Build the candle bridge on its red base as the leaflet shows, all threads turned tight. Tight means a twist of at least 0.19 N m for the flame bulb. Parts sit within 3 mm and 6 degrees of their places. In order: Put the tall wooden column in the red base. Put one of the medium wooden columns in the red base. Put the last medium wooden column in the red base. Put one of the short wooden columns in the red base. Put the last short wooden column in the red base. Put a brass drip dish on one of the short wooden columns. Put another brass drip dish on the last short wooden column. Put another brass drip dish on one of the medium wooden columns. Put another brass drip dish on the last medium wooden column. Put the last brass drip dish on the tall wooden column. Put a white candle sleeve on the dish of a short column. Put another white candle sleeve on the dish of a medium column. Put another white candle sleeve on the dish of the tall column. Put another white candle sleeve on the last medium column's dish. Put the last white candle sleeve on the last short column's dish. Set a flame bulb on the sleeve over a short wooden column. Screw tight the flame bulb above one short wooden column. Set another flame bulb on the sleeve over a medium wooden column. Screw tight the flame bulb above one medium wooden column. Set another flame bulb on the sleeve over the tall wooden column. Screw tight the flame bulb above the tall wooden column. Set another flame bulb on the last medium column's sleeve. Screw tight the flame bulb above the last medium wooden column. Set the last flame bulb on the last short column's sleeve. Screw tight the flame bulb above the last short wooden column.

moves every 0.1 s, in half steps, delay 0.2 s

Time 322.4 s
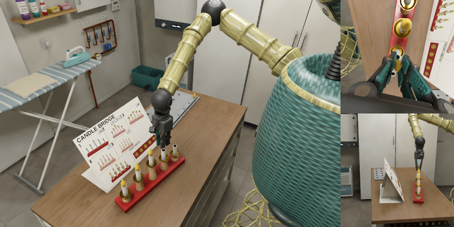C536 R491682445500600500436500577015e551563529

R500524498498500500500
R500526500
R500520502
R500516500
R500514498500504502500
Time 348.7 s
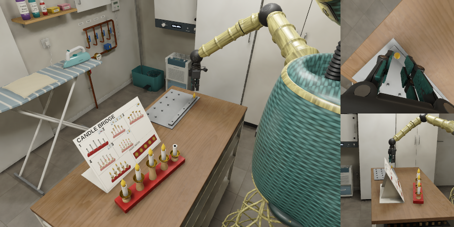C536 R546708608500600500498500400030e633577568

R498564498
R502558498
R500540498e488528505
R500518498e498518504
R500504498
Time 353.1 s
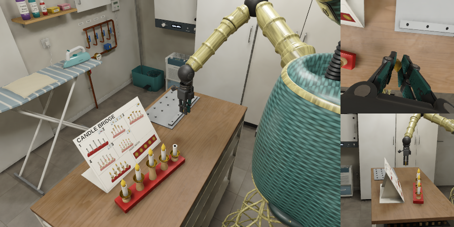C536 R520690513500600501557499582015e603561558

R472488396498418500500e428496470
R474488398498418500500e426498466
R474492396500416500500e425500464
R472492396500418500500e423500460
R474496398498428500500e423500456
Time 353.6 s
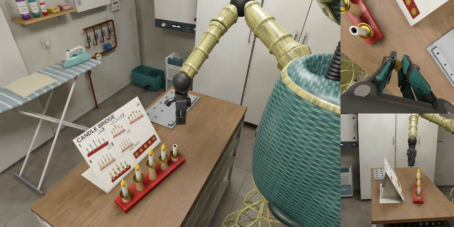C536 R513687485500600500483500599015e583559549

R476500402498446500500e423504454
R478508418498466500500e433510459
R484516445498484500500e450514470
R492516471500494500500e473512486
Re490506495
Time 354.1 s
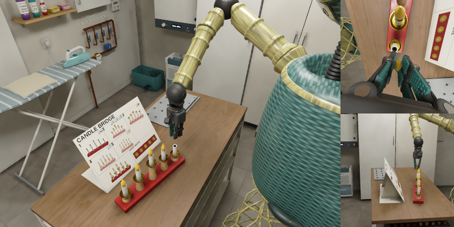C536 R506687461500600500437500578015e564561538

hold
R500500500
hold
hold
hold
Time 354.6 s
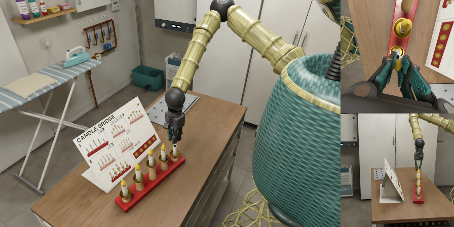C536 R505689459500600500436500577015e562561537

R500500502
hold
hold
hold
R502514498498500500500
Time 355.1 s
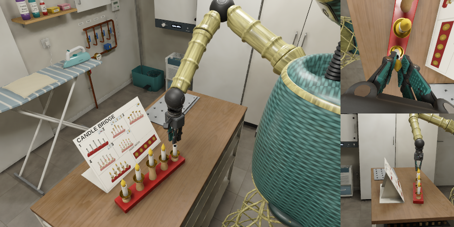C536 R505689459500600500436500577015e562562537

R502526498
R500526498498500500500
R500520500
R500516500
R500514498500504502500
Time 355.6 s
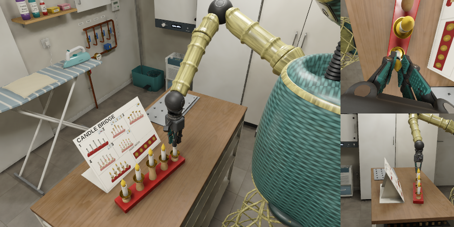C536 R505694459501600499436501577015e560565537

R500508498500528500500e496506500
R500504498500556500500e498502500
R500504498500580500500
R500504498500596500500e496494494
R500504498500602500500
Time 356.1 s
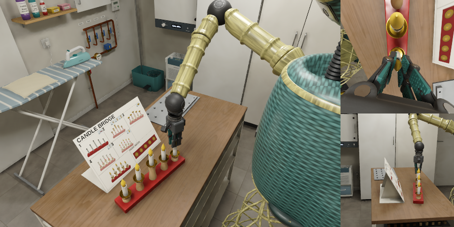C536 R505696459500600499468501595015e559565537

R500504500498604500500e498494496
R500504500500604500500e496494496
R500504498500602500500
R500504498500602500500e495492492
R500504498500604500500
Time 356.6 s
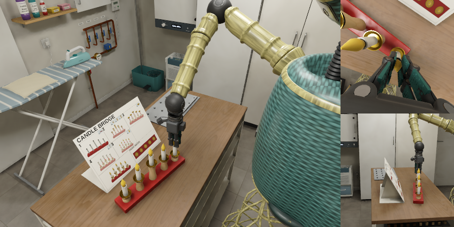C536 R505696459500600499558501581015e558562535

R500504498498604500500e497492492
R500504500500604500500
R500504500500604500500e495490490
R500504498500602500500
R500504500498602500500e495490490
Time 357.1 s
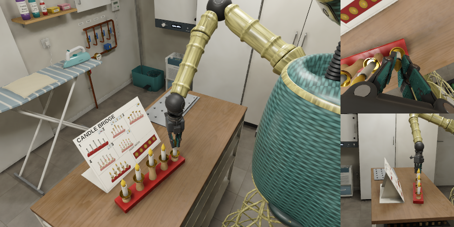C536 R505696459500600499600500499015e557558532

R500504500498604500500e495490490
R500504500500604500500
R500504500500604500500e493486483
R500504500500604500500
R500504500500604500500e491484481
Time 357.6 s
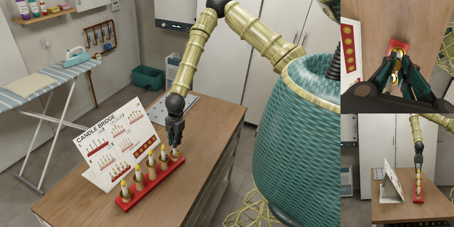C536 R505696459500600499558499418015e556554528

R500504500500602500500
R500504500498606500500e492482477
R500504500500608500500e492480475
R500504500500608500500
R500504500498608500500e489474467
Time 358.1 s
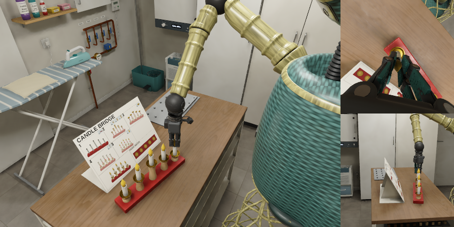C536 R505696459500600499465499406015e554549522

R500504500500608500500e487474463
R500504500500608500500
R500504500498610500500e485470455
R500504500500606500500
R500504500500590500500e486472451
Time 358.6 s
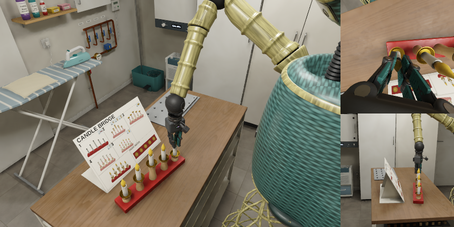C536 R505696459500600499402500479015e551541511

R500504500500570500500e486474449
R500504500500540500500e489478459
hold
hold
R500502500500500500513
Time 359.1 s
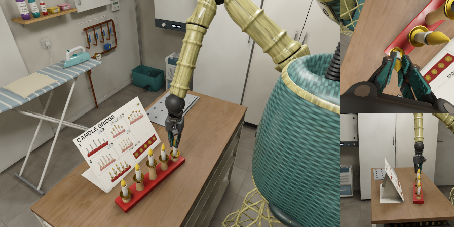C536 R505696459500600499405500530015e548535501

hold
hold
hold
hold
R500500500500482500500
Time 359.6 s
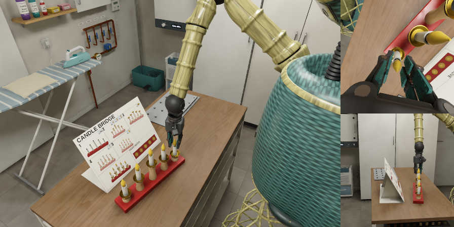C536 R505697459500600499405500530028e547535501

R500500500500456500500
R500500500500428500500e512526547
R502500500500406500500
R502500500500396500500e515536559
R500500500500394500500
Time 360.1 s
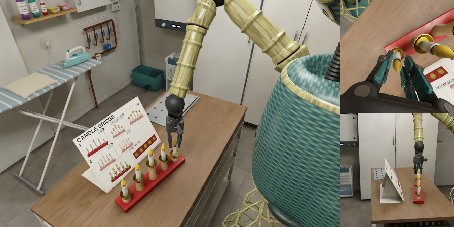C536 R505696459500600499402500481028e550539509

R498500500500392500500e512536547
R500502498500394500500
R500500498500392500500e511530537
R500500498500392500500
R500500500500394500500e510528531
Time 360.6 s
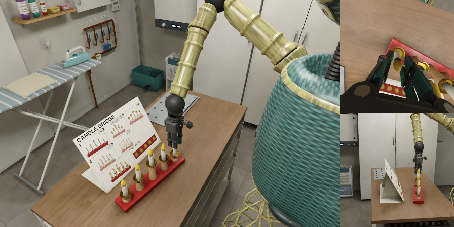C536 R505696459500600499463499407028e553548521

R500500500500398500500
R500500498500398500500e508524525
R500500500500398500500
R500500500500398500500e508520521
R500500500500398500500
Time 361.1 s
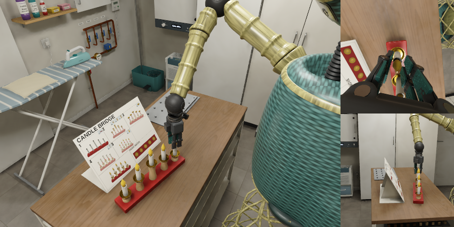C536 R505696459500600499555499417028e555554527

R500500498500398500500e507518519
R500498498500398502500
R502500500500400500500e507516517
R500500500500398500500
R500500498500398500500e505518514
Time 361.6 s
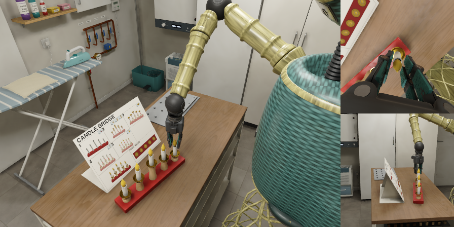C536 R505696459500600499600500497028e557559532

R500498498500398500500
R500500500500398500500e505514512
R500500500500398500500
R500500500500396500500e505512510
R500500498500398500500
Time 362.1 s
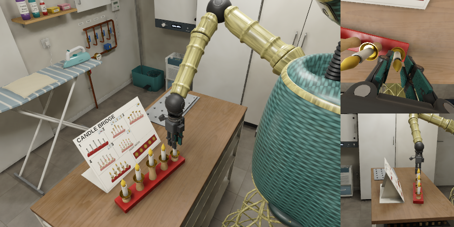C536 R505696459500600499560500580028e558562534

R500500498498400500500e505512510
R498498500498398500500e505512510
R500500500500398502500e505512510
R500500500500408502500
R500500498500422500500e502508506
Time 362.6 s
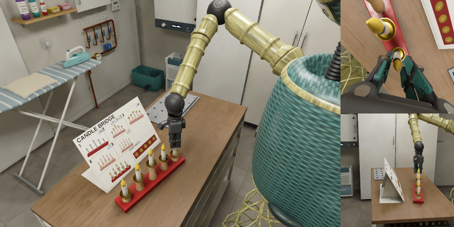C536 R505696459500600499470501595028e559565537

R500498498500450500500
R500500500500480500500
R500500500
hold
hold
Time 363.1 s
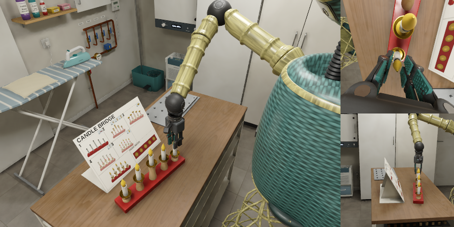C536 R505696459500600499436501577028e560566538

hold
R500500500500500500472
hold
hold
hold
R500498498500508500500
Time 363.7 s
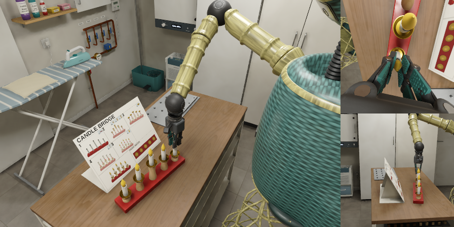C536 R505696459500600499436501577015e560566538

R500500498500534500500e500498498
R500500498500562500500
R500500498500586500500e498494496
R500500498500598498500
R500500498500602498500e496492494
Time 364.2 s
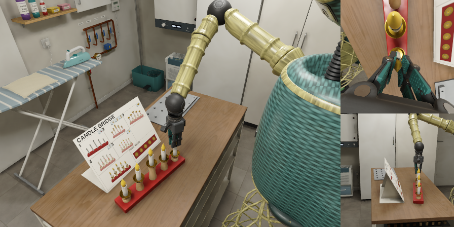C536 R505696459500600499472501596015e559565537

R500500498500604500500e496492494
R500500500500604500500
R500498500500604498500e497490492
R500498500500602498500
R500498500500602500500e497490492
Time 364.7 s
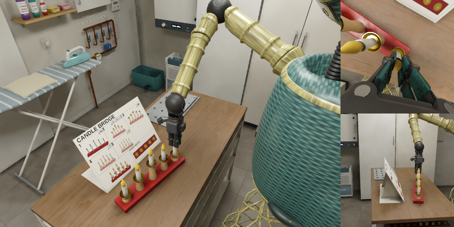C536 R505696459500600499563501577015e558562535

R500498500500604500500
R500500500500604498500e497488492
R500498500500604498500
R500498500500602500500e497486490
R500498500500602500500
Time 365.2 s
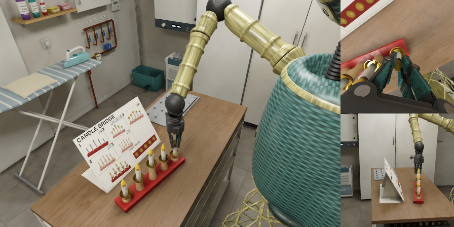C536 R505696459500600499600500492015e557558531

R500498500498604500500e497486488
R500498500498604500500
R500498500500604500500e495484486
R500498500500604498500
R500498500498604500500e495480482
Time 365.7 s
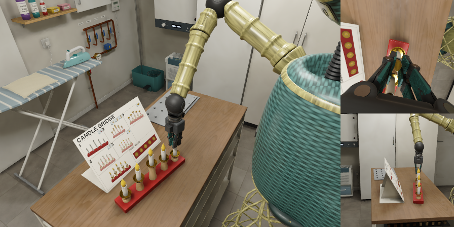C536 R505696459500600499551500414015e555554527

R500498500500602500500e496478480
R500498500500602500500
R500498500500604500500e494476475
R500498500500606500500
R500498500498608500500e493472467
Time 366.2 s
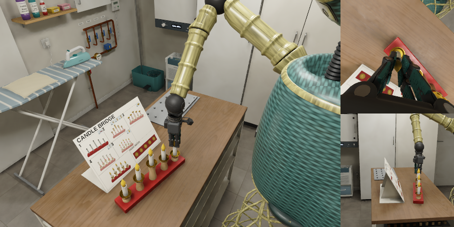C536 R505697459500600500457500410015e553548521

R500498500500610500500e491470463
R500498500500608500500
R500498500500608500500e488466451
R500498500500604500500
R500498500500590500500
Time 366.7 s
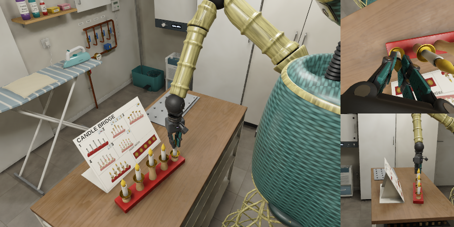C536 R505697459500600499401500488015e550540510

R500498500500568500500e484460427
R500498500500534500500
R500498500500510500500
hold
hold
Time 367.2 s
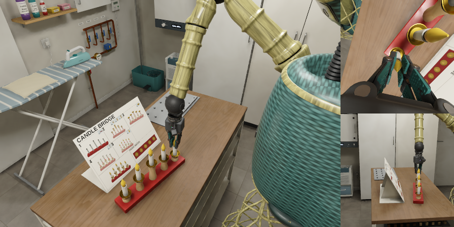C536 R505697459500600499407501538015e547533497

R500498500500500500513
hold
hold
hold
R500500498500490500500e497494488
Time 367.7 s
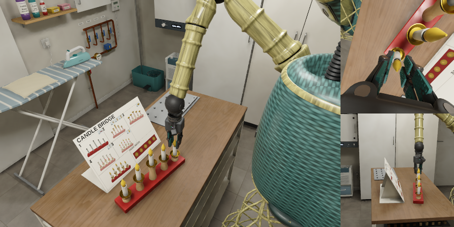C536 R505697459500600499407501538028e547533497

R500500498500464500500e497494486
R500500498502436500500
R502500500500414500500e512524553
R502500502500398500500e518538576
R500500504500392502500
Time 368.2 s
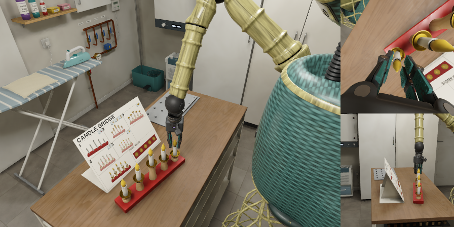C536 R505696458500600499400500496028e547534500

R500500500500392500500e515538561
R498498496500392500500
R500502498500392500500e512536549
R500502500500392500500e513534545
R500500500500394500500
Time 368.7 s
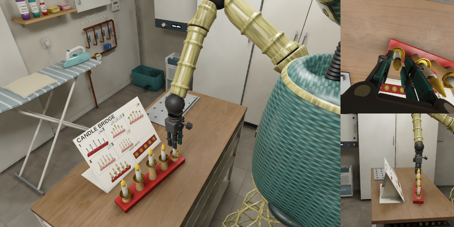C536 R505696459500600499451500413028e552544516

R500500498500394500500e511526535
R500500496500394500500
R500500500500396500500e510524529
R500500500500398502500
R500500500500398500500e508522523
